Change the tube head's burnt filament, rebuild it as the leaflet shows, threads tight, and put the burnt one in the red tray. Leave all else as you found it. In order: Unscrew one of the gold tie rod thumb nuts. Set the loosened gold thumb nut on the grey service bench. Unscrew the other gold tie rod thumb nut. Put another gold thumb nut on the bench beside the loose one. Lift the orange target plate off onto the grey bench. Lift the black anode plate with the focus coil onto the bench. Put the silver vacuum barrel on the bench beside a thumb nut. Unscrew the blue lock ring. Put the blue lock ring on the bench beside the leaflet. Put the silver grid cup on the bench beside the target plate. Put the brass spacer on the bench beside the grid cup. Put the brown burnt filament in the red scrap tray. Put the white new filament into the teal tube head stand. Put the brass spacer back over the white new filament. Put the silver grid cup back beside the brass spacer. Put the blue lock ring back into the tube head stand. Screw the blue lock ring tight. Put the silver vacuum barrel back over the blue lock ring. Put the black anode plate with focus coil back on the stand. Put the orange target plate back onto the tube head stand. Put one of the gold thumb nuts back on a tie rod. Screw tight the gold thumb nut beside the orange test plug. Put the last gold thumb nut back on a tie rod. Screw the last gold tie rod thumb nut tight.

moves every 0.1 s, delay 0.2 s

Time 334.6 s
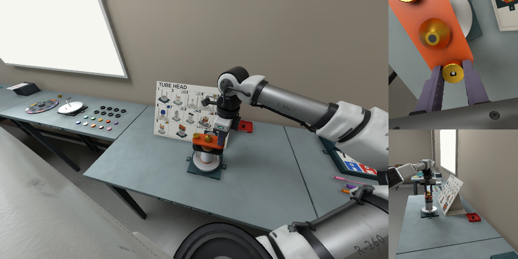C543 R525593333500600500561500580026e589545269

R500500500500560499500e500501501
R500501500500560500500e500501500
R500501500501560500500e500499499
R500501500501560499500e501501500
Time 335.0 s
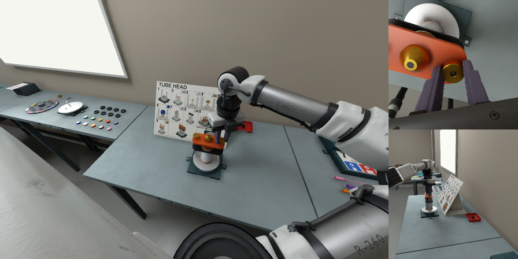C543 R525593333500600500600500510026e589545270

R500501500500559499500e499495498
R500501500500559500500e499498500
R500501500500560500500e499496498
R500501500500560500500e500500500
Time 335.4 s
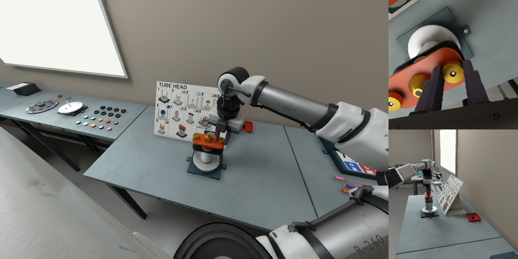C543 R525593333500600500575500434026e589544269

R500501500500560500500e500501500
R500501500500556500500e500500500
R500501500500537500500
hold
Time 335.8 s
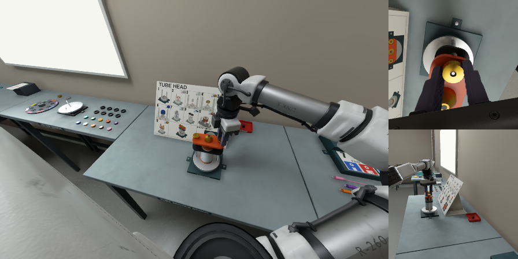C543 R525593333500600500513500401026e589544269

R500501500500503500500
hold
hold
R500501500500498500510
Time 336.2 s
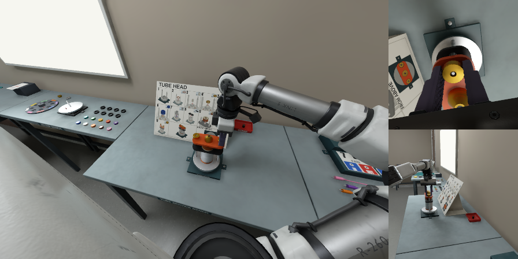C543 R525593333500600500480500402026e589543269

R500501500500492500500
R500501500500473500500e504515507
R500501500500454500500
R500500500500442500500e506529514
